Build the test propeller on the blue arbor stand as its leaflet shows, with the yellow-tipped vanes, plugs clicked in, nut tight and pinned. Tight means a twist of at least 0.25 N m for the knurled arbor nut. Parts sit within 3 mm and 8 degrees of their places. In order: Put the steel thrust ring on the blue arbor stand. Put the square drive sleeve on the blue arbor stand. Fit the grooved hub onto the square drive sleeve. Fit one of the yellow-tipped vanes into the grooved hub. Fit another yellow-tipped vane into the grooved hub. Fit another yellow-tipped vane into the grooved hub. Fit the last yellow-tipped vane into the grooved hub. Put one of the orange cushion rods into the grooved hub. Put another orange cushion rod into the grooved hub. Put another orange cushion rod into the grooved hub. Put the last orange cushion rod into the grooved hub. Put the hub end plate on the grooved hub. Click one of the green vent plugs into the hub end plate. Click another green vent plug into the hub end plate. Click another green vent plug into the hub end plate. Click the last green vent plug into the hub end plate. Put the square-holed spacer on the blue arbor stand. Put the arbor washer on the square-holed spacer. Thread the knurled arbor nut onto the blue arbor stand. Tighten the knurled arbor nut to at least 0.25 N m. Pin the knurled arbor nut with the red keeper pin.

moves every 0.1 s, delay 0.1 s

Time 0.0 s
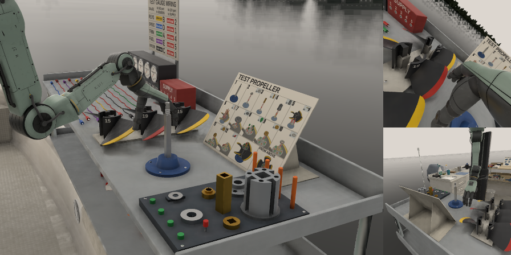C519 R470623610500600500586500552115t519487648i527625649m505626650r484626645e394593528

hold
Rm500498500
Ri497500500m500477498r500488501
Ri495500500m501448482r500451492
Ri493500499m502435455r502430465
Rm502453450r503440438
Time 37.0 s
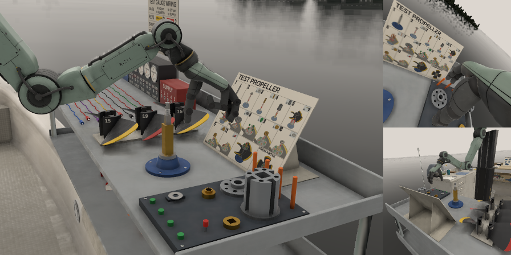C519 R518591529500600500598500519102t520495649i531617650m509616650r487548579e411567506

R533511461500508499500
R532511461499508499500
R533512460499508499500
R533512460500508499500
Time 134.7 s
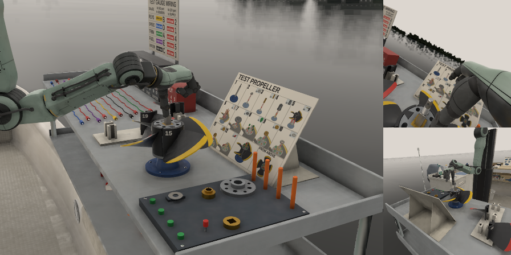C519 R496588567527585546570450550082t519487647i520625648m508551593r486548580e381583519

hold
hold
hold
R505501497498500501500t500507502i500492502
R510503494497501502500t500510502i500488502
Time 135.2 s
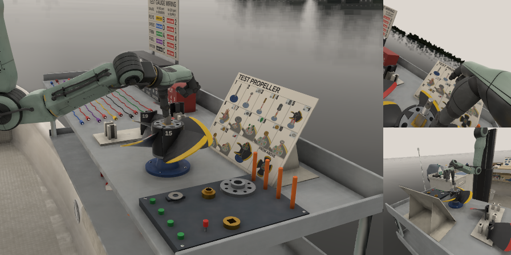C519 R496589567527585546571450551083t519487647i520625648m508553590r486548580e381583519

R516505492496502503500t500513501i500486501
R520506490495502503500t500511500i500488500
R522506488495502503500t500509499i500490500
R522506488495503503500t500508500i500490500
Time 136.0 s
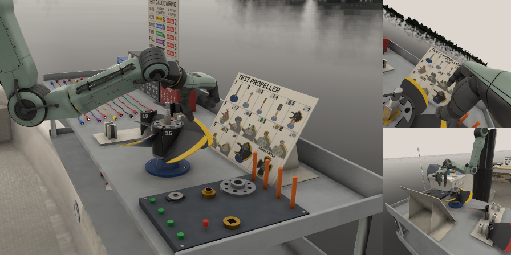C519 R513594558521593532578465551042t520513649i520594650m508553590r486548580e398580519

R521506489495502503500t500510500i500489500
R521506489495503503500t500510500i501489500
R521506489495503503500t500510500i500495500
R521506489495503504500t500510500i500495500
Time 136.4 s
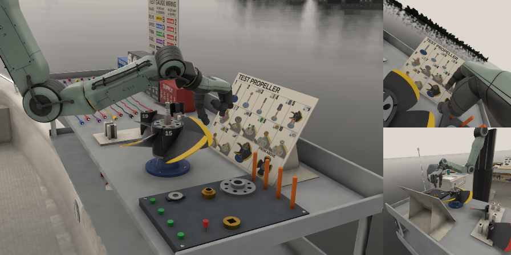C519 R523597552516596524582473551023t519525649i521581650m508553590r486548580e408577518

R522506488494503504500t500503499i500494499m500500499
R522506488494503503500t501515496i503481495m500500497r500500497
R522506489495502503500t500502500i500500499m500499500r501500500
R521506489495502503500t500503500i500499500m500500501r500500501
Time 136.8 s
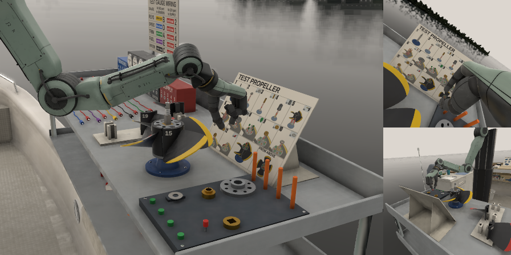C519 R532600547511598516585482550005t520537647i522568648m508553588r486548578e418573518

R521506489495503503500t501510497i501494498m500500498r500500498
R522506489495503503500t500498500i499505501m500500501r500500501
R522506489495503504500t500496501m500500501r500500501
R521507489495503504500t499492503
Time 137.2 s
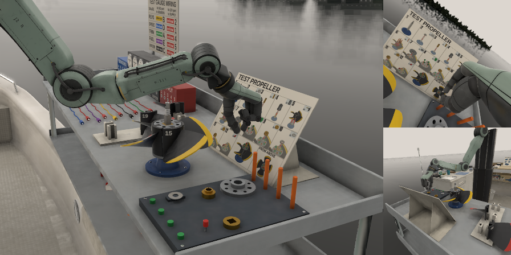C519 R542603542506599508588491547003t520540647i522571648m508552589r487548579e428567518

R521510489495502503500i499504501
R520514489495502503500
R514521492496502502500
R507527496
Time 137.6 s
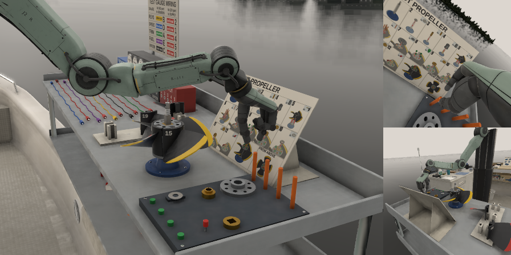C519 R550609536500600501589500545012t519534649i520578650m508552590r487548580e439559518

R502525499
R500517500
R499511501
R499508501
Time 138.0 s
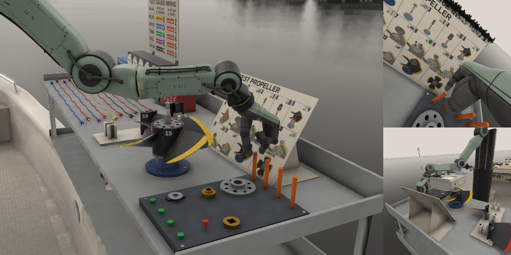C519 R551618536500600500590500544012t519534649i520578650m508552590r487548580e441557518

hold
R500502500
hold
hold
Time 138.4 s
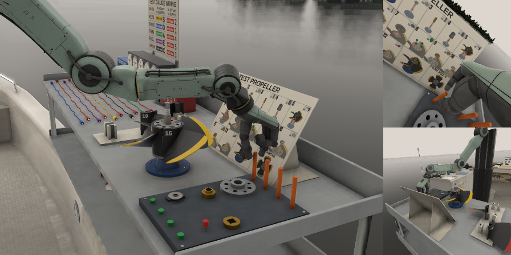C519 R551620536500600500590500544012t519534649i520578650m508552590r487548580e440558518

hold
hold
R500501501499501500500
hold
R500501500500500500500
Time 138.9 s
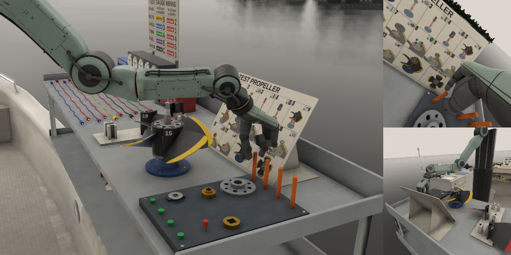C519 R551620536500600500590500544012t519534649i520578650m508552590r487548580e440558518

hold
R500500500
Rt500504499i500499500
Rt500507499i501496500
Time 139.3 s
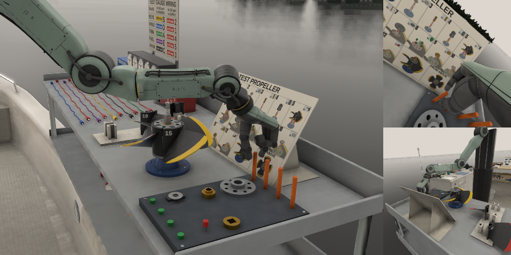C519 R551620536500600500590500544012t519534649i520578650m508552590r487548580e440558518

Rt500506500
Ri500496500
Rt500503500i500496500
Rt500504500i500496500
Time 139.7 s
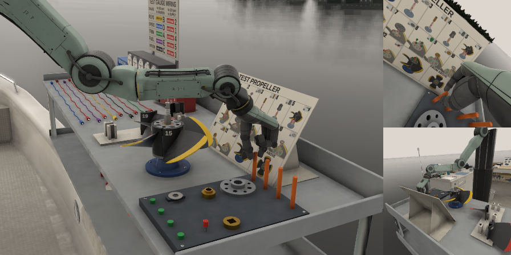C519 R551620536500600500590500544004t520540649i521573650m508552590r487548580e440558518

Rt500505500i501496500
Rt500502500i500498500
Rt500503499i500496499m500500499r500500499
Rt500508497i501491497m500500496r500500496
R500499500t501512496i502487496
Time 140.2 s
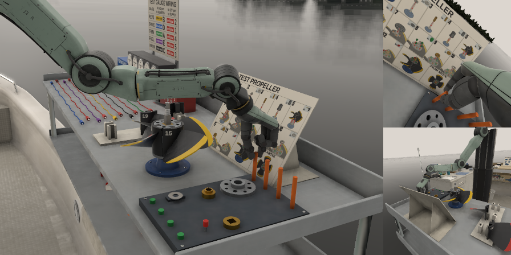C519 R551620536500600500590500544000t520543649i521571650m508552590r487548580e440558518

R500493500i502488496m500500496r500500496
R499487500t501512496i502488496m500500496r500500497
R499480500m500500496r500500497
R499474500m500500496r500500497
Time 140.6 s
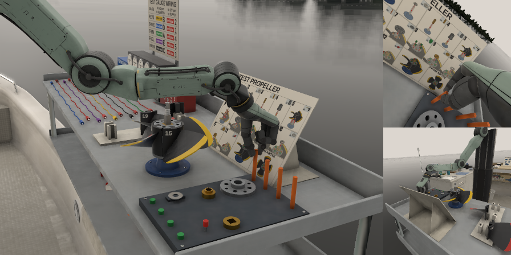C519 R551617536500600500590500544000t519544648i521570650m508553584r487548575e440558518

R494468503i502488496m500500496r500501497
R487465507
R476467513m500500497r500501497
R467469518m500500497r500501497
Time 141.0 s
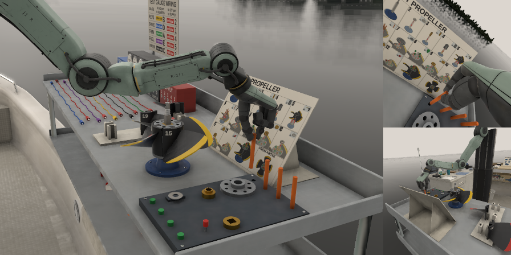C519 R549604537501600500590499544000t519544648i522570650m508553580r487549571e438560519

R462472521
R460471522t502512496m500501498r500501498
R458473522
R458474523
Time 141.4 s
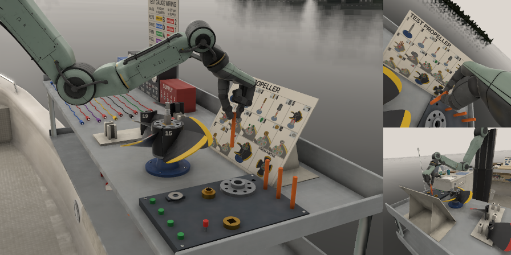C519 R533591546502600500590499543000t520544648i522570650m508553577r487550568e428567522

R456477524
R455479524
R454481525
R454484525
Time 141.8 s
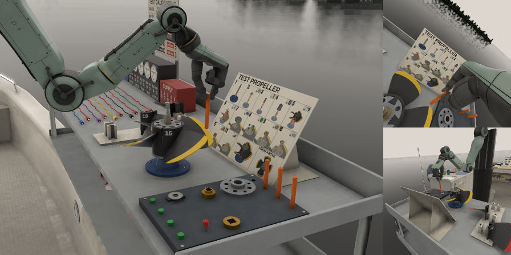C519 R514580556502600500590499543000t520544648i522570650m508554576r487551567e418572526

R458493523500499502500
R464503519
R478510512
R492513505
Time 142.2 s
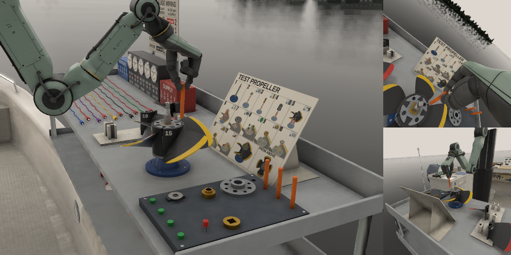C519 R495577565501600500590499544000t520544648i522570650m508554576r487551567e408576529

R499509502
R500505500
hold
hold
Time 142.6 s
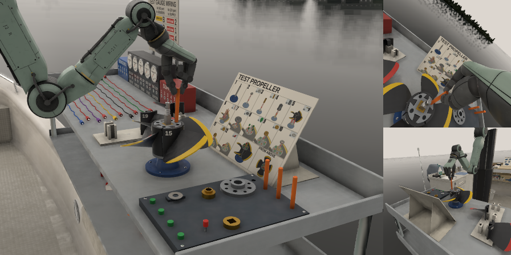C519 R493580566500600500590500544000t520544648i522570650m508554576r487551567e405578529

hold
R502501501
R504503502
R503505502
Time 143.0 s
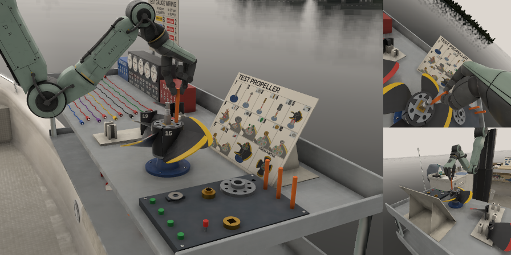C519 R493581567500600500590500544000t520544648i522570650m508554576r487551567e405578529

R501506501
R498506499501500498500
R496505498501500497500
R495504498501500496500
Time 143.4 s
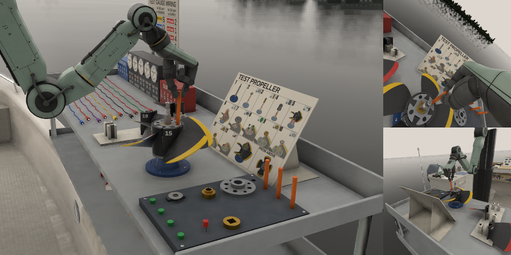C519 R494583567501600500590499544000t520544648i522570650m508554576r487551567e403578528

R496503499501500496500
R498502499501500498500
hold
R500500500
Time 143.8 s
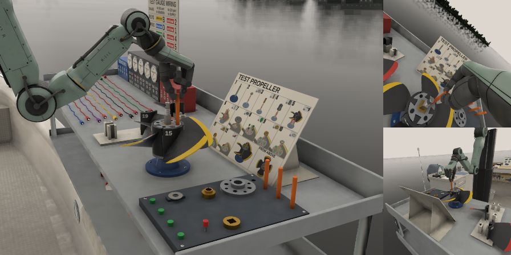C519 R493585566505600502590494544000t520544648i522570650m508554576r487551567e398580527

hold
hold
R500505500
R500512500
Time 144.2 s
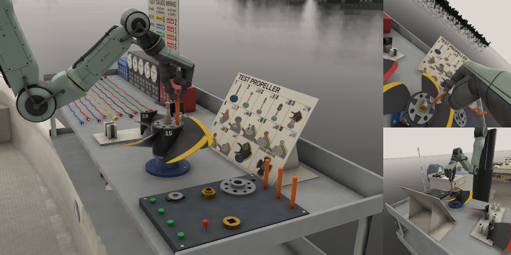C519 R493585566506600502590494544000t520544648i522570650m508554576r487551567e398580527

R500520500
R500527500
R499531500
R499530500
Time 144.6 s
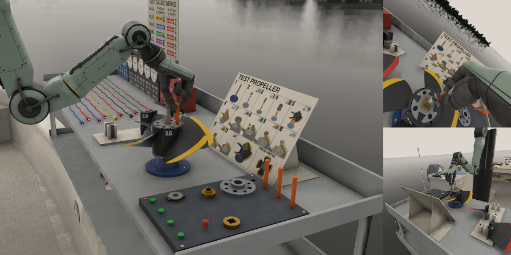C519 R493595566505600502590495544000t520544648i522570650m508554576r487551567e394581525

R499523500
R500514500
R500507500
hold
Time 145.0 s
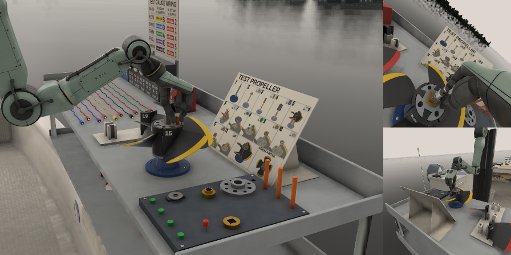C519 R493604566505600502590495544000t520544648i522570650m508554576r487551567e390582524

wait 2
Rt501506498i501494498
Rt500499500i500499500
Ri500501500
hold
Rt500499500i500501500
hold
Rt500495500i499505500m500500501r500500501
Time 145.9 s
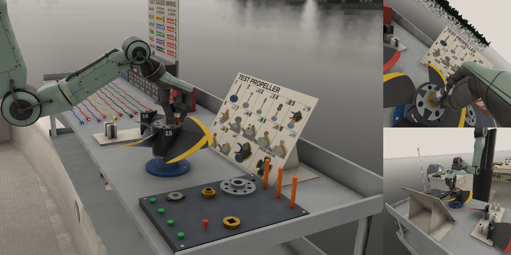C519 R493604566505600502590494544002t520542648i521572650m508554576r487551567e389582524

Rt500493500i499507499m500501504r500498506
Ri499505499m500499508r500497507
Ri500502500m500499505r500498508
Rm500499507r500500506
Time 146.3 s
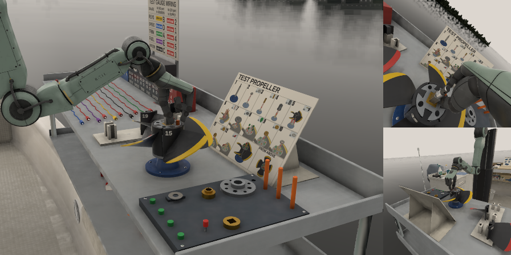C519 R493604566505600502590494544011t520536648i521578650m508554580r487549572e389582524

Rm500499506r500500505
Rm500499505
Rm500500503
R500496500
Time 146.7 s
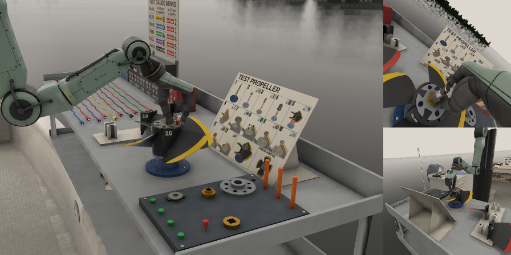C519 R493604566505600502590494544011t520535648i521578650m508552588r487548579e389582524

R500490500
R500480500
R500470500
R501462500
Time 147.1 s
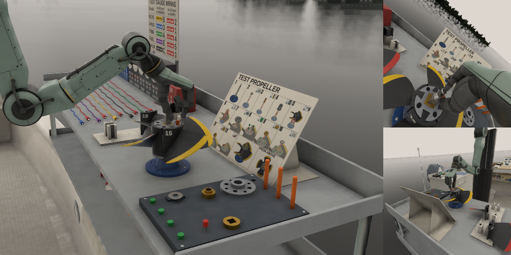C519 R493599566506600502590494544011t520535648i521578650m508552589r487548579e391582524

R502457499
R512468492500501501500
R528489481500503501500
R539506474499505501500
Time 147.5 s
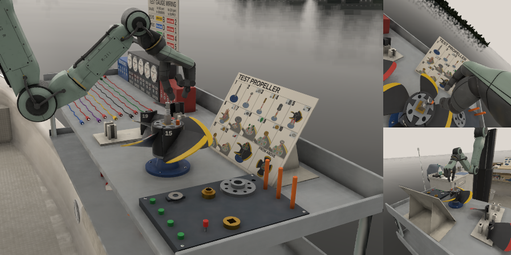C519 R495583565506600502590494543011t520535648i521578650m508552589r487548579e401579527

R542514472499505501500
R542516471500505501500
R542517471500505501500
R542517472499505500500
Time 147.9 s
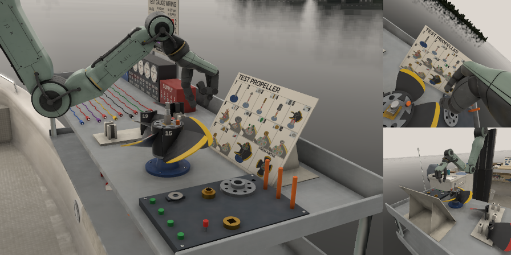C519 R512587553503600501593496537011t520535648i521578650m508553589r487548579e411576525

R542518472499505500500
R542518472500505500500
R542518471500505500500
R542518471499505499500
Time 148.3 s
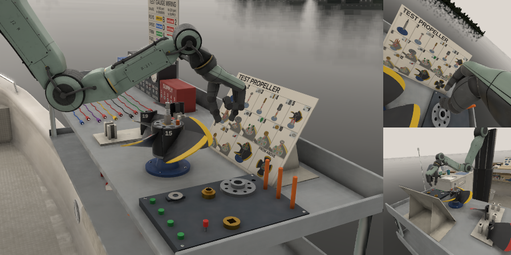C519 R531595541501600501595499530011t520535648i521578650m508553589r487548579e423570521

R542517472499505499500
R540518474499505500500
R536519476500505500500
R530521480500504499500
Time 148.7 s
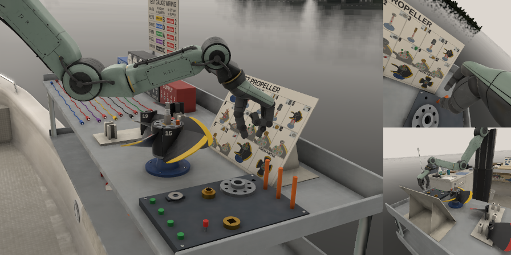C519 R549603529499600500597501523011t520535648i521578650m508553589r487548579e436561518

R518527487
R508529494499501498500
R502524499
R500517501
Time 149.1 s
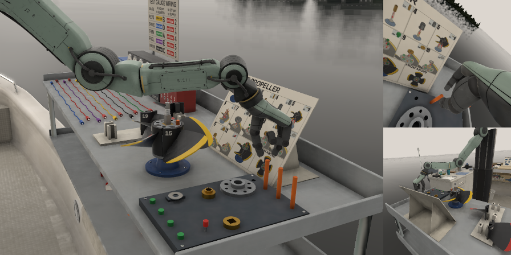C519 R558614522499600501598501520011t520535648i521578650m508553589r487548579e444554515

R499512501
R499508500
R500504500
hold
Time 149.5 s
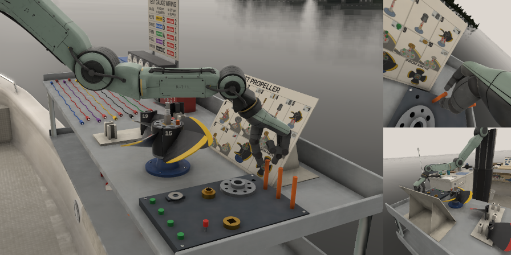C519 R558620523500600500598500520011t520535648i521578650m508553589r487548579e443555515

hold
hold
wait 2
Rt500503500i500496500
Rt500504500i500495500
